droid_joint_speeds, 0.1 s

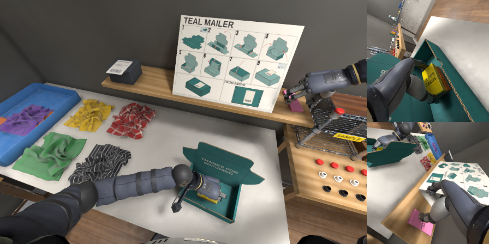R joints 42 63 -15 84 101 -92 -80, 528 -422 371, 32 1 -95, 9 99 4, 61, tips 15 9 124, 24 85 125, 6 85 125, -10 40 66, -21 39 60. L joints 30 18 -80 101 45 -49 -47, 303 -113 47, 27 -15 -95, 42 91 -2, 90, tips 14 5 124, 24 -99 126, 7 -99 126, -10 -43 56, -22 -42 51. Torso joints 829. Base. Head 0 50. Camera 127 0 735, 64 0 -77, 0 -100 0

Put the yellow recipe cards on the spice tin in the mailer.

[0.93, -0.50, -0.42, -1.43, -0.48, -0.33, -0.70, 0.37, 0.000, 0.000, 0.000, 0.000, 0.000, 0.000, 0.000, 0.000, 0.000, 0.000, 0.000, 0.000, 0.000, 0.000, 0.000, 0.13, 0.06, 0.10, 0.49, -0.01, -0.40, 0.31, 0.00, 0.000, 0.013, -0.005, 0.000, -0.016, -0.004, 0.000, -0.018, -0.005, 0.000, 0.000, 0.000, 0.000, 0.000, 0.000, 0.000, 0.000, 0.000, 0.00, 0.00, 0.00]
